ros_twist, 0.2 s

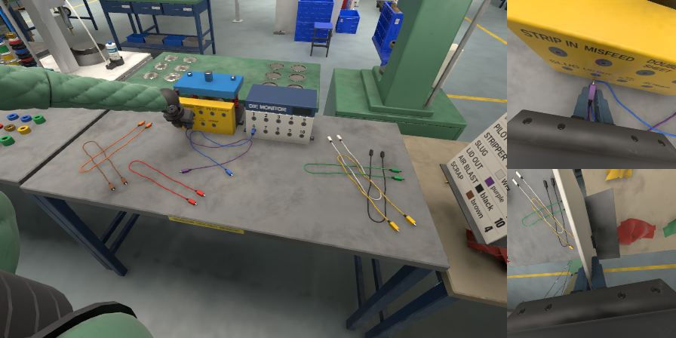R 775 -477 380, -3 20 -98, 13 -97 -20, 4. L 875 595 56, 51 7 -86, 13 -99 0, 12. Base. Head 19 45. Camera 141 27 665, 67 24 -71, 33 -94 0

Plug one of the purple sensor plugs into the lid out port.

right_twist: {linear: {x: 0.002, y: 0.001, z: -0.001}, angular: {x: 0.00, y: 0.00, z: 0.00}}
right_gripper: {position: 0.000}
left_twist: {linear: {x: 0.025, y: 0.002, z: -0.007}, angular: {x: 0.00, y: 0.00, z: 0.00}}
left_gripper: {position: 0.006}
cmd_vel: {linear: {x: 0.000, y: 0.000}, angular: {z: 0.00}}
head: {pan: 0.00, tilt: 0.00}
